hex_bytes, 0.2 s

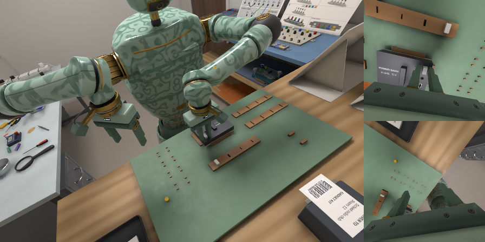R -226 353 326, -1 100 1, -96 -1 28, 78. L -11 477 414, 0 100 0, -87 0 -49, 20. Base. Camera 533, -14 68 72, 98 20 0

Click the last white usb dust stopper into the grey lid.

8008008008008008004B58048077F0800800800D21800800800
